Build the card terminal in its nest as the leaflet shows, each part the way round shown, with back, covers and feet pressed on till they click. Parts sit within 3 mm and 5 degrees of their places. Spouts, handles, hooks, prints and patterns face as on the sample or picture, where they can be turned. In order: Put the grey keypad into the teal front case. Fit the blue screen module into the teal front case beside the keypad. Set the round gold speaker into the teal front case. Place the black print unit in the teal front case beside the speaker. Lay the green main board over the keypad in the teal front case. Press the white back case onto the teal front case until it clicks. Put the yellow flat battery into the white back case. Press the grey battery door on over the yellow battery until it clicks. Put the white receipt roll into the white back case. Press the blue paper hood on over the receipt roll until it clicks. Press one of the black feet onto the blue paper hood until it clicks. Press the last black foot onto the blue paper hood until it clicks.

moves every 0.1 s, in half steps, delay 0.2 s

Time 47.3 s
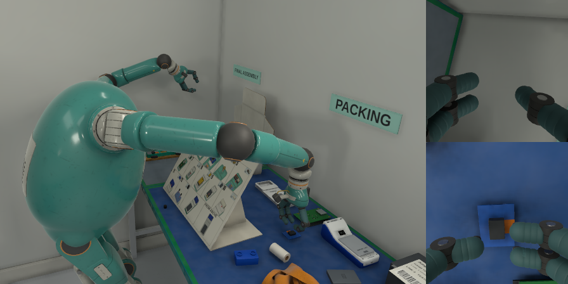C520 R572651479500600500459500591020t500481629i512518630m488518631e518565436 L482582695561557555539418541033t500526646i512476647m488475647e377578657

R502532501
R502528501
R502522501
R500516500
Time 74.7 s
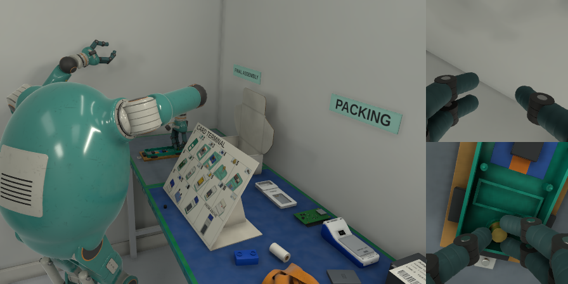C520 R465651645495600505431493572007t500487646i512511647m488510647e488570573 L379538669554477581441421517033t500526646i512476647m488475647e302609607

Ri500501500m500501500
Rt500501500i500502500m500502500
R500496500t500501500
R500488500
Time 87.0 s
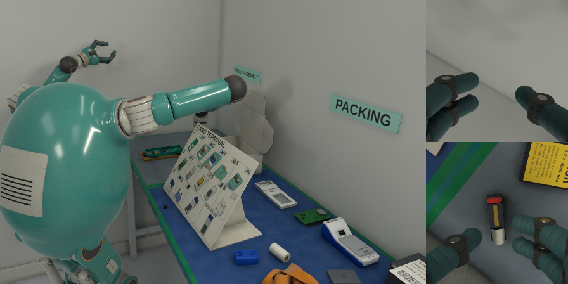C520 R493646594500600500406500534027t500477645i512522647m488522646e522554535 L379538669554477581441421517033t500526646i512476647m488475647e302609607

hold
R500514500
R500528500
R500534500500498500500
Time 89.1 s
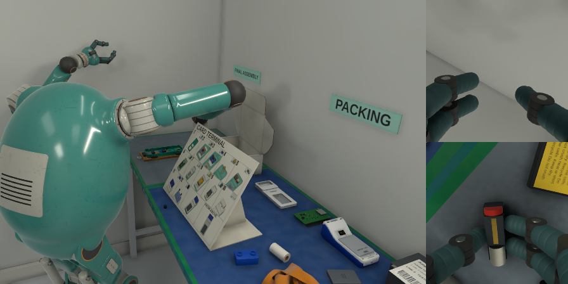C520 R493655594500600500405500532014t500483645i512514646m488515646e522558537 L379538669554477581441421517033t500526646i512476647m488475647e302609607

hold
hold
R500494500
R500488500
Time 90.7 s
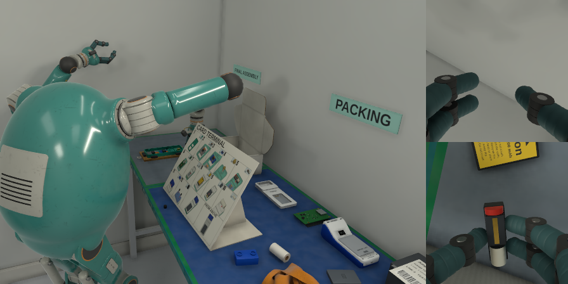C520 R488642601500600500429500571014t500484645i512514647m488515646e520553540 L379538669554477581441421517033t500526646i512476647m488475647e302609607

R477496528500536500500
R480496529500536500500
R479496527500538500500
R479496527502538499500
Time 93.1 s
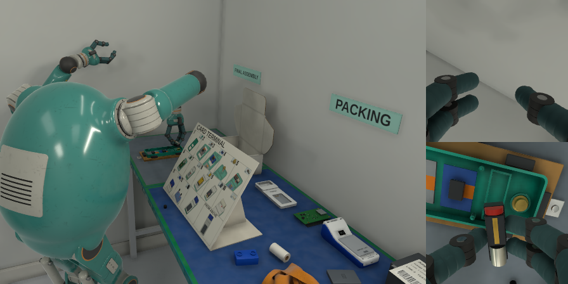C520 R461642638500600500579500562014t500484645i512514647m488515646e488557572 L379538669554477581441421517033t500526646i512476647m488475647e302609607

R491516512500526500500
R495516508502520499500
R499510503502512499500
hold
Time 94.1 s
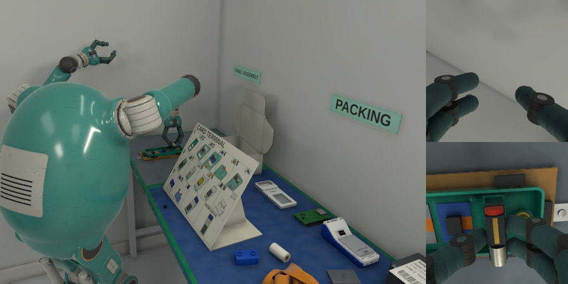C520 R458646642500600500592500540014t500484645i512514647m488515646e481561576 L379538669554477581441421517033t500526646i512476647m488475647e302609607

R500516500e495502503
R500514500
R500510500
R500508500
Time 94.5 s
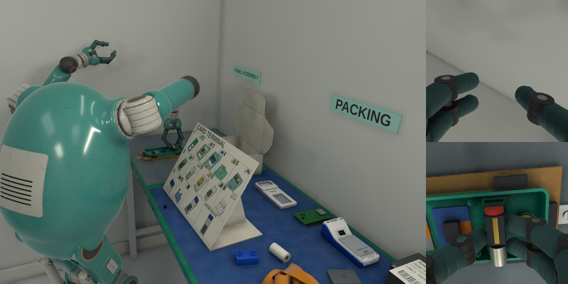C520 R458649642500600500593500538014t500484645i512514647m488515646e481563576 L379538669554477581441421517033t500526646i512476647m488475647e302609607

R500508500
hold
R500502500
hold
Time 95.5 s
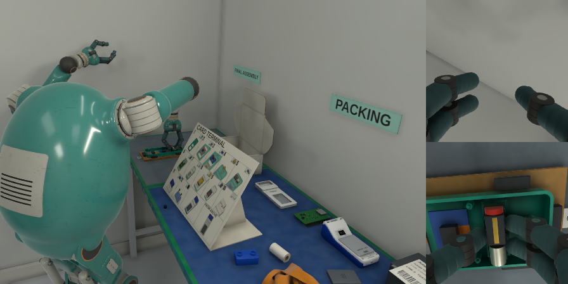C520 R457651642500600500593500538015t500483645i512515647m488516647e480564577 L379538669554477581441421517033t500526646i512476647m488475647e302609607

hold
Ri500503500
R500494500i500502500
R500488500
R500476500
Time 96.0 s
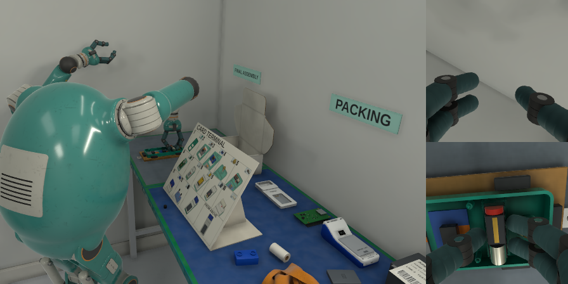C520 R457651642500600500593500538019t500481645i512517647m488518647e480564577 L379538669554477581441421517033t500526646i512476647m488475647e302609607

R500468500
R500476500t500499500
hold
hold
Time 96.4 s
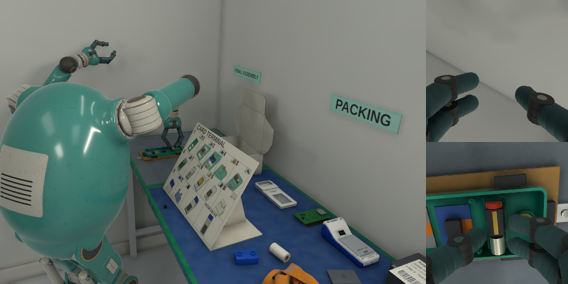C520 R458646642500600500593500538020t500481645i512518647m488518647e481561576 L379538669554477581441421517033t500526646i512476647m488475647e302609607

hold
R500496500t500496500i500504499m500504500
R500490500t500488500i500512499m500513500
R503464498500494500500t500484500i500516500m500517500
R507436493500488500500t500488500m500513500
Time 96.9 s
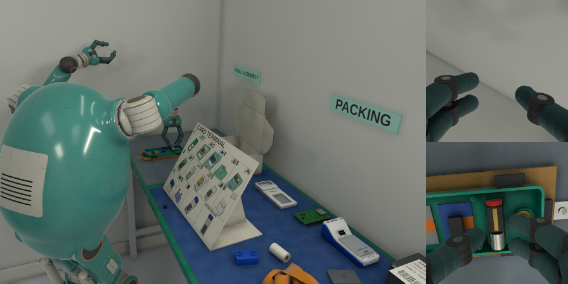C520 R458645642500600500593500538022t500480645i512519647m488518647e481560576 L379538669554477581441421517033t500526646i512476647m488475647e302609607

R521416480502482499500e530438472
R536414464500478500500e544434461
R551424450500478500500e558442450
R564440440498478501500e568454439
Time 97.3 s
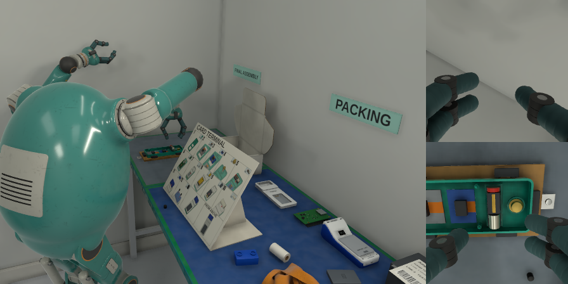C520 R460633640501600501589499545052t500465646i512534647m488534647e485552573 L379538669554477581441421517033t500526646i512476647m488475647e302609607

R571452433498478501500e568460432
R574462429497478499500
R574472426499478498500
R576480425500478500500
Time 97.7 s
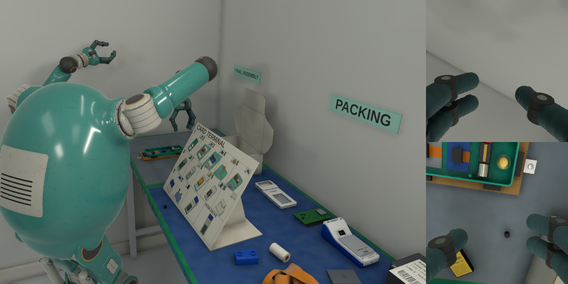C520 R473619627500600501580499559053t500464646i512535647m488535647e499541560 L379538669554477581441421517033t500526646i512476647m488475647e302609607

R579482426498478501500
R580484425498478501500e548492418
R578488424497478499500
R578490424499478498500
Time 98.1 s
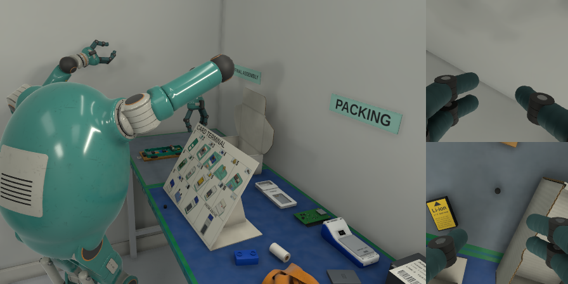C520 R489614611500600502569499572053t500464646i512535647m488535647e513538542 L379538669554477581441421517033t500526646i512476647m488475647e302609607

R578494424500478500500
R579496423500478500500
R579496423500478500500
R578496424497478499500
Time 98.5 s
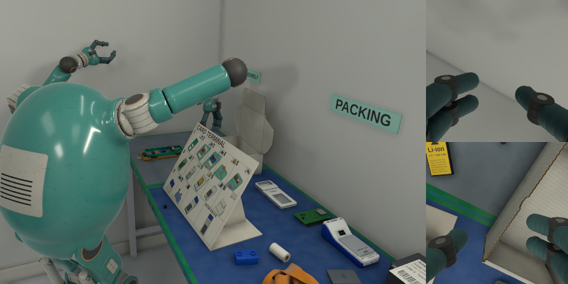C520 R506612595500600502556498583053t500464646i512535647m488535647e522539522 L379538669554477581441421517033t500526646i512476647m488475647e302609607

R579498423497476499500e510512421
R578500424500476500500e506512421
R578502424500478500500
R579502423499478498500
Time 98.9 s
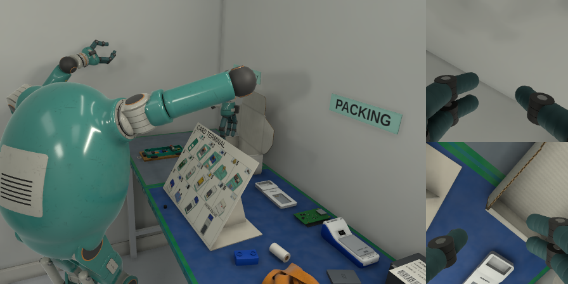C520 R523611578500600501541499591053t500464646i512535647m488535647e526542503 L379538669554477581441421517033t500526646i512476647m488475647e302609607

R579504423499478498500
R579504426500478500500
R578506424500478500500
R579508423499476498500
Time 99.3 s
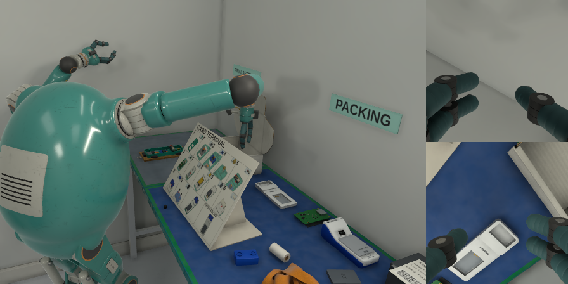C520 R540611562500600502526498597053t500464646i512535647m488535647e526546487 L379538669554477581441421517033t500526646i512476647m488475647e302609607

R579510423499476498500
R578510424498478501500
R578514424498478501500
R578516424499476498500e497512483
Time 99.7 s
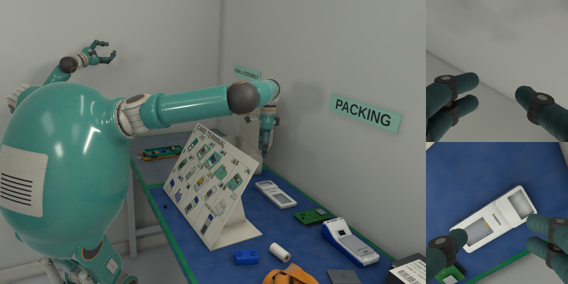C520 R558613545500600502509498600053t500464646i512535647m488535647e524549477 L379538669554477581441421517033t500526646i512476647m488475647e302609607

R577520427501476497500
R577524427500478500500
R574530426500478500500
R572540430500476500500
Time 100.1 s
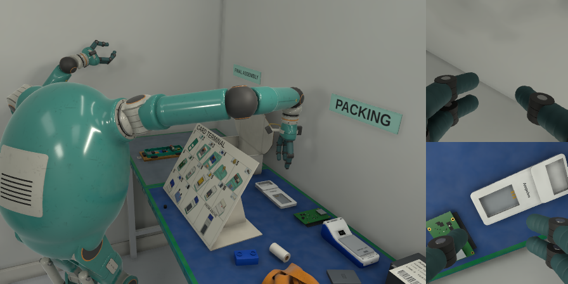C520 R574617529500600502492498600053t500464646i512535647m488535647e524551474 L379538669554477581441421517033t500526646i512476647m488475647e302609607

R570552434499476498500
R562560441499478498500
R549572453499478498500
R533578470499480498500e517538543
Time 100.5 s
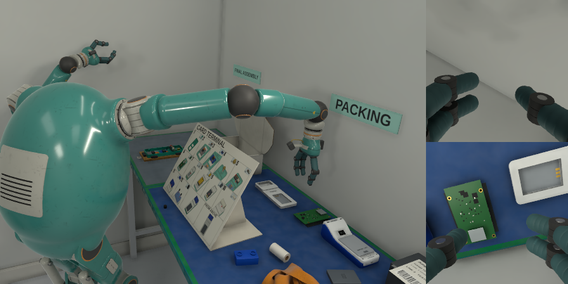C520 R590625514498600502476498597053t500464646i512535647m488535647e526551480 L379538668554477581441421517033t500526646i512476647m488475647e302609607

R517572482500484500500
R509564488500486500500
R501540494
R500510500
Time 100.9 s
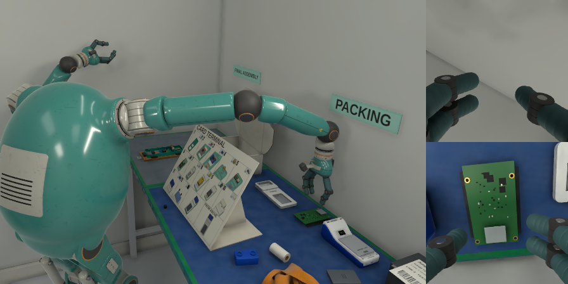C520 R598640507499600502463498593053t500464646i512535647m488535647e530558490 L379537668554477581441421517033t500526646i512476647m488475647e302609607

hold
hold
R501516502
R501530502
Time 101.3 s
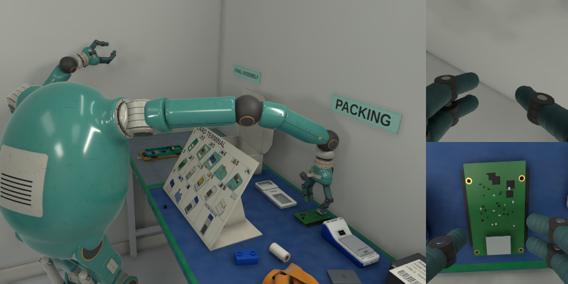C520 R598645506499600502459498591053t500464646i512535647m488535647e530561491 L379538669554477581441421517033t500526646i512476647m488475647e302609607

R502534503
R501530502
R500526500
R502518499e500516496
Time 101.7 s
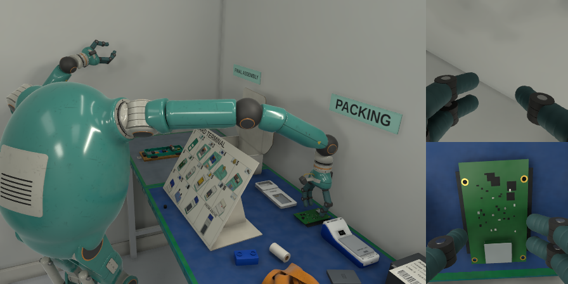C520 R598650506499600502460498591053t500464646i512535647m488535647e531564493 L379538669554477581441421517033t500526646i512476647m488475647e302609607

R500510500
hold
hold
R500502500500500500500
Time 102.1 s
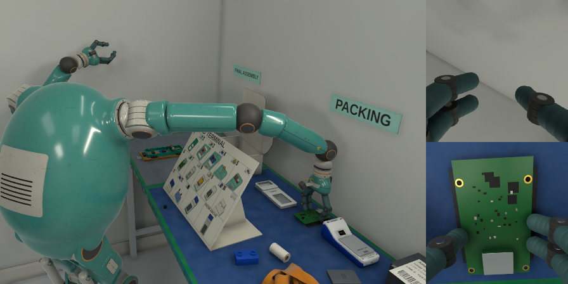C520 R598654506499600502460498592054t500464645i512535647m488535647e531567493 L379538669554477581441421517033t500526646i512476647m488475647e302609607

Rt500504500i500495500m500496500
Rt500505500m500495500
Rt500505500i500495500m500495500
Rt500505500i500494500m500495500
Rt500505500i500499500m500495500
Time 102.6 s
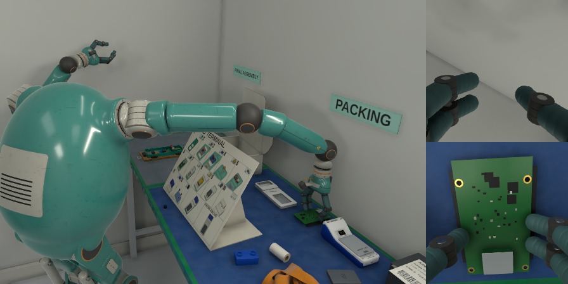C520 R598654507499600502460498592050t500466646i512533647m488533647e531567493 L379538669554477581441421517033t500526646i512476647m488475647e302609607

Rt500505500m500499500
Rt500503499i500497499m500498499
Rt500505499i500495499m500495499
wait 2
Rt500505499
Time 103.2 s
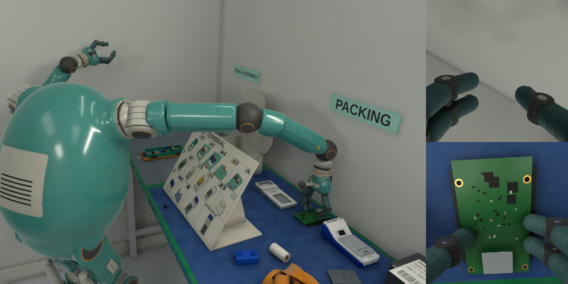C520 R598654507499600502460498592045t500469646i512532647m488532647e531567493 L379538669554477581441421517033t500526646i512476647m488475647e302609607

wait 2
R500498500
R499492498
R500482500
R500470500
R498452504
R493432507
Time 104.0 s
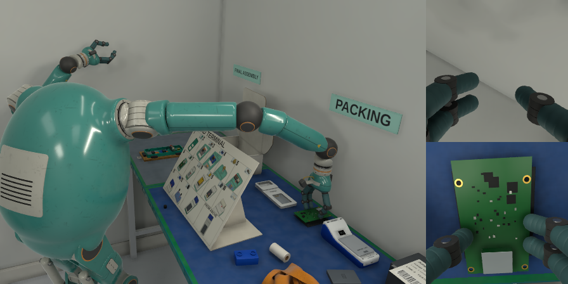C520 R598651506499600502460498591045t500469646i512532647m488532647e531565492 L379538669554477581441421517033t500526646i512476647m488475647e302609607

R480418522
R465414538
R452424555
R443440568
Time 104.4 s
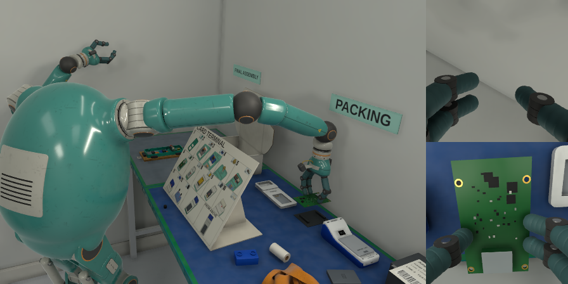C520 R595636510499600502460498591045t500469646i512532647m488532647e529557487 L379537669554477581441421517033t500526646i512476647m488475647e302609607

R439454576
R436462579
R434470583501502502500
R434474583
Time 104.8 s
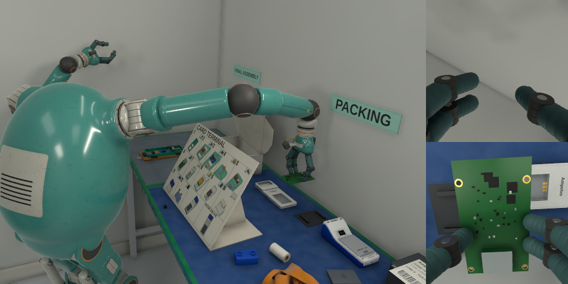C520 R583623524500600501460498591045t500469646i512532647m488532647e525550479 L379538669554477581441421517033t500526646i512476647m488475647e302609607

R432480584
R430484585
R432486584
R430486585
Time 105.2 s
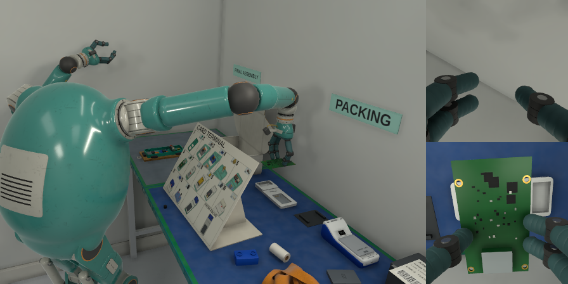C520 R568618542499600502460498592045t500469646i512532647m488532647e525549481 L379538669554477581441421517033t500526646i512476647m488475647e302609607

R429488584e508498544
R429490584e507496550
R429492584
R427496583
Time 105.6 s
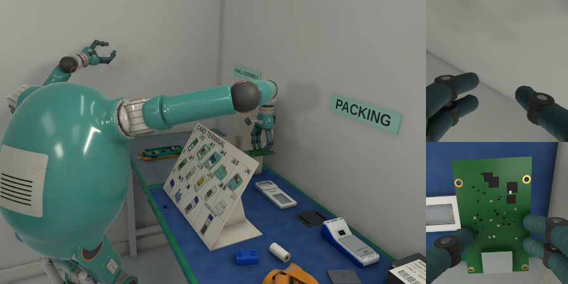C520 R553615560499600502460498592045t500469646i512532647m488532647e527550488 L379537668554477581441421517033t500526646i512476647m488475647e302609607

R426492581
R426494581
R424498579
R423498578502498499500e492496571
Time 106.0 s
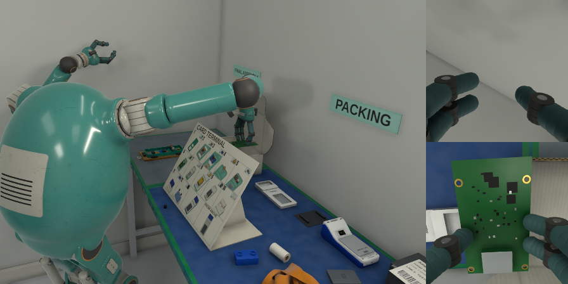C520 R537614578499600501460498592045t500469646i512532647m488532647e529550501 L379538669554477581441421517033t500526646i512476647m488475647e302609607

R424498575e487494574
R421498574e483498576
R419502574501500502500e480502578
R420502573
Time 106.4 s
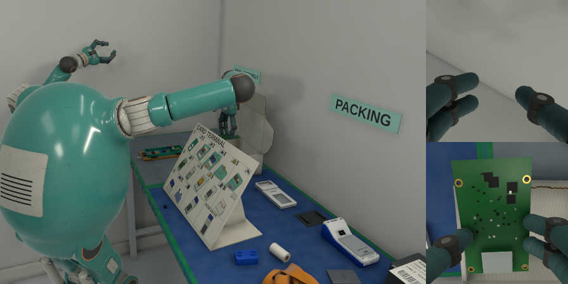C520 R521613595499600502459498591045t500469646i512532647m488532647e527549517 L379537668554477581441421517033t500526646i512476647m488475647e302609607

R416504570
R414502570
R413506565
R412510564e453502576
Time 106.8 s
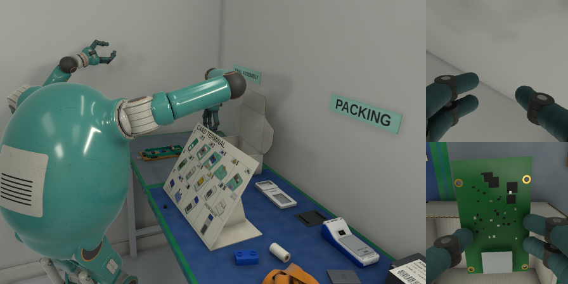C520 R502614610499600502460498591045t500469646i512532647m488532647e522550535 L379537669554477581441421517033t500526646i512476647m488475647e302609608

R409514558e448500572
R405514556
R407520551
R406524546
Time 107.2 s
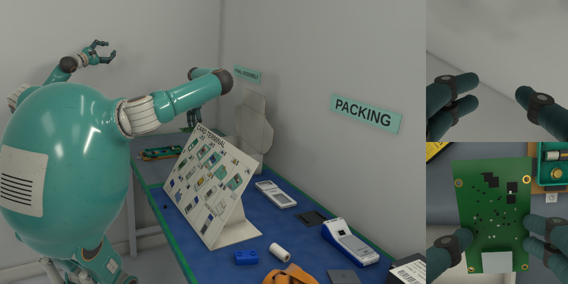C520 R483616624499600502460498591045t500469646i512532647m488532647e512551551 L379537669554477581441421517033t500526646i512476647m488475647e302609607

R404530538
R404536531e438516552
R407548524e441520546
R414560518e446528538
